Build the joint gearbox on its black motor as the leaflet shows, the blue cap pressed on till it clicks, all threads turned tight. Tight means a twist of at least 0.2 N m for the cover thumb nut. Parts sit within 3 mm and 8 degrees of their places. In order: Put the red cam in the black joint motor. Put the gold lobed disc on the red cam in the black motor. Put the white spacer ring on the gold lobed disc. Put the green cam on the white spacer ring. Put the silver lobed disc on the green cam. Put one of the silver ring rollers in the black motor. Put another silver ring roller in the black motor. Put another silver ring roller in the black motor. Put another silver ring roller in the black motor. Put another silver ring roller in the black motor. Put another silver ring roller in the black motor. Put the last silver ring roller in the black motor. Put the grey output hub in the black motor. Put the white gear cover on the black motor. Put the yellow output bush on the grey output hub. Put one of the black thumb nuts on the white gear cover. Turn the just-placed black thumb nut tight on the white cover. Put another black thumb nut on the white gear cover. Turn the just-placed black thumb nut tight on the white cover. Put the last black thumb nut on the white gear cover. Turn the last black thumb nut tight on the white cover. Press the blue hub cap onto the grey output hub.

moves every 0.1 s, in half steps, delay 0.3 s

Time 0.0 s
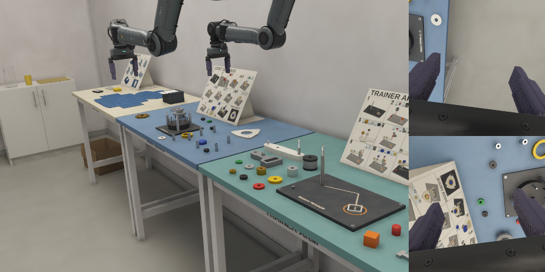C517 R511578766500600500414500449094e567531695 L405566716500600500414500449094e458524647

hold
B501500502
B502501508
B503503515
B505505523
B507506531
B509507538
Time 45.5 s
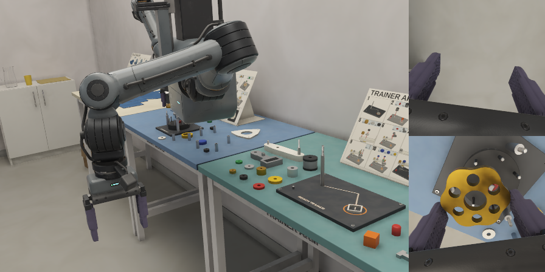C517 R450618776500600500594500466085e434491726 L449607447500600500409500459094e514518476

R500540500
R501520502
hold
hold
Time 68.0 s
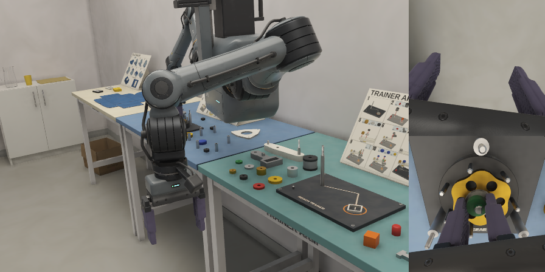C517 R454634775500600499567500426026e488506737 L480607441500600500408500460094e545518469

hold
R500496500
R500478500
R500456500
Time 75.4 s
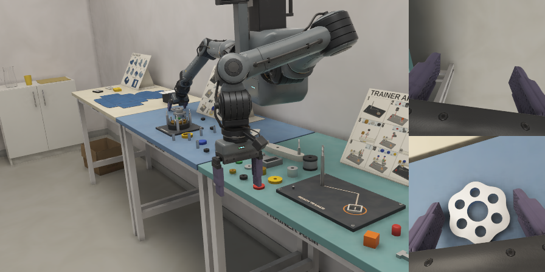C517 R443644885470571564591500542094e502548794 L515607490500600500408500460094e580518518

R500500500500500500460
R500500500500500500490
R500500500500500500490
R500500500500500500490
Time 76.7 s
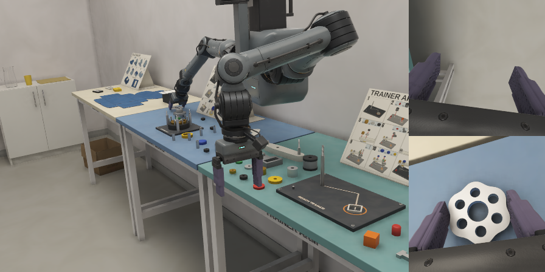C517 R443641884470571564591500542077e501546794 L515607490500600500408500460094e580518518

R481472413
R477482404e486442473
R473488402e486456476
R476496402e489468481
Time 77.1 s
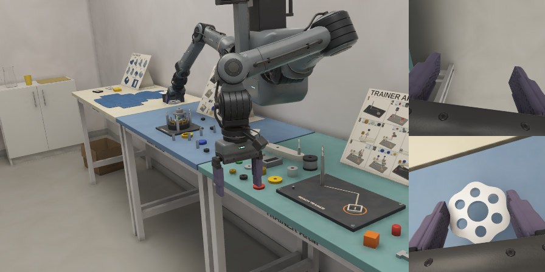C517 R440630872470570564591500542077e497528789 L515607490500600500408500460094e580518518

R475502401e490476482
R475506401e488486486
R474508403e489494491
R474512403e487504495
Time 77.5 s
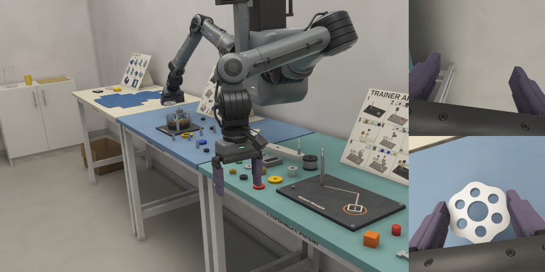C517 R434627851470570564591500542077e494518784 L515607490500600500408500460094e580518518

R475518405e483516497
R479528410e477528499
R481534420
R486538449
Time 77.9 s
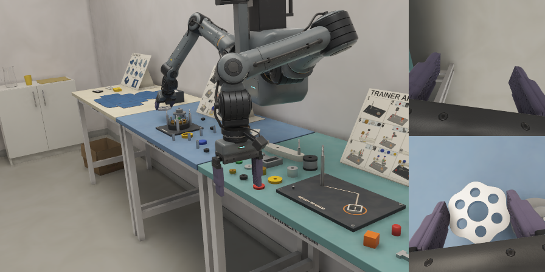C517 R429629831470571564591500542077e491516781 L515607490500600500408500460094e580518518

R493538476
R497532492
R499526498
R500524500
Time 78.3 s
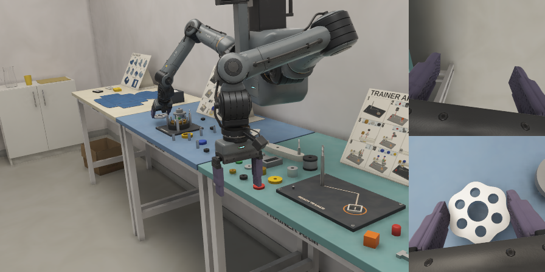C517 R425637814471571564591500542077e486524782 L515607490500600500408500460094e580518518

R500522500
R500514500
hold
hold
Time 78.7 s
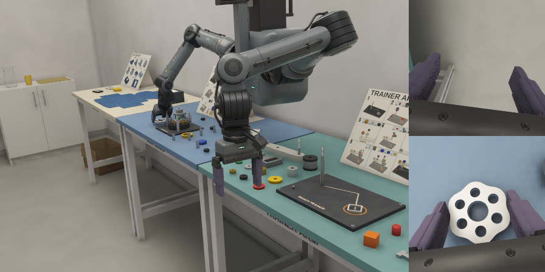C517 R425643814471571564591500542077e485530783 L515607490500600500408500460094e580518518

R500502500500500500512
hold
hold
R500500500
hold
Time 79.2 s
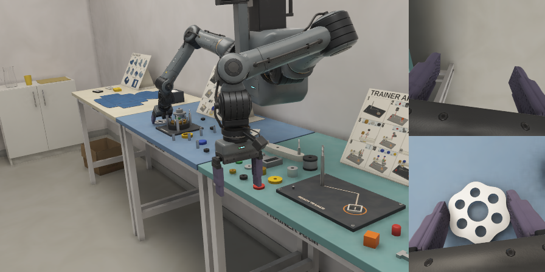C517 R425644814470571564591500542077e485531783 L515607490500600500408500460094e580518518

hold
R500488500
R500464500
R498458501493494493505
R498472501482488481500
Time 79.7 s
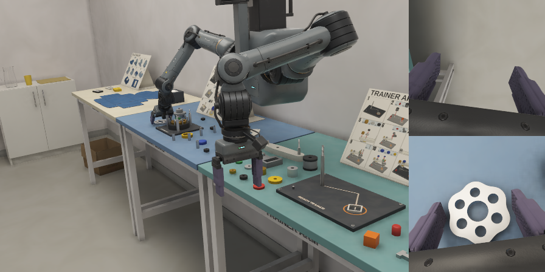C517 R425645814470571564591500542089e485531783 L515607490500600500408500460094e580518518

R498490501470480467500e513462494
R497504499456470458500e505478494
R496508501448464456500
R496508498448462460500
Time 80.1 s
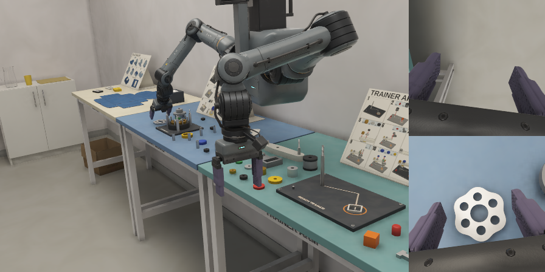C517 R425637814474579555587495548089e488523782 L515607490500600500408500460094e580518518

R499506496452466470500
R501506494460474477500
R501504497473482485500
R501502497
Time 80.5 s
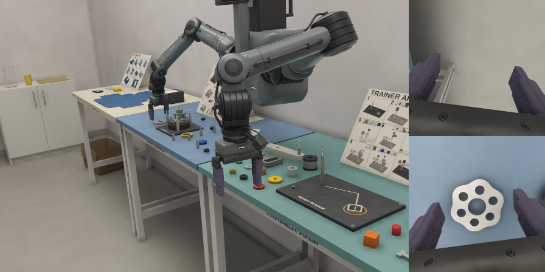C517 R424639814490597522571492570094e487523781 L515607490500600500408500460094e580519518

R501502497497498499500
hold
hold
hold
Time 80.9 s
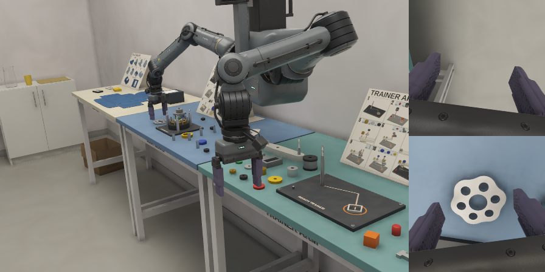C517 R424639813500600500560500580094e482527780 L515607490500600500408500460094e580519518

R501516502
R501530502
R500534500
R497528499
R498516501
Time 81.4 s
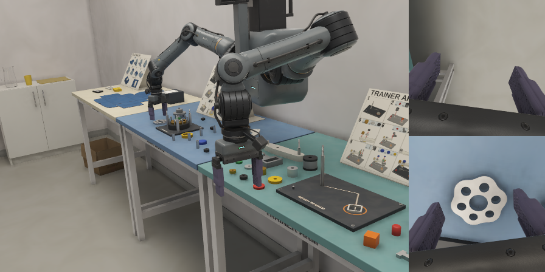C517 R424641813500600500560500580094e482528780 L515607490500600500408500460094e580519518

hold
R500500500
R500500500500500500460
R500500500500500500460
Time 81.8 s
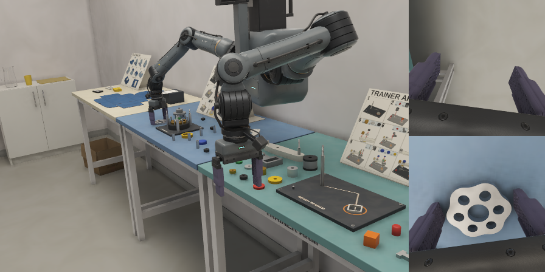C517 R424647813500600500560500580094e480532780 L515607490500600500408500460094e580519518

R500500500500500500460
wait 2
R500500500500500500460
R500500500500500500490
R500500500500500500490
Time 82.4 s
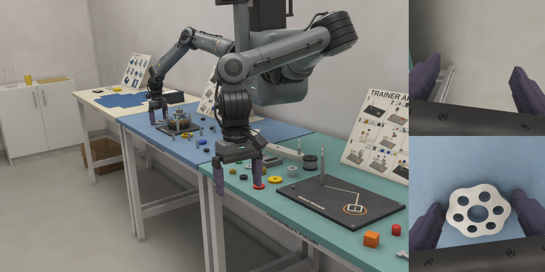C517 R424647814500600500560500580087e480532780 L515607490500600500408500460094e580519518

R500500500500500500490
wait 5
R500470500
R502440496
R507418485
R519408472499498498500
R535414456499496498500
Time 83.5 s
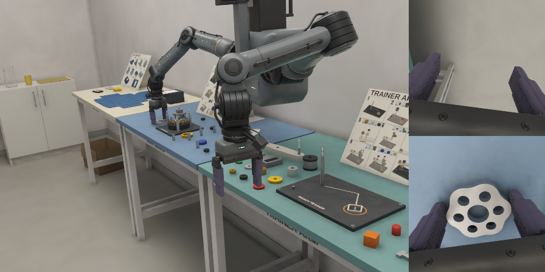C517 R424645813500600500560500580085e481531780 L515607490500600500408500460094e580519518

R548428443499496498500
R556446430499496498500
R560460422499494498500e556438490
R565474418499494498500
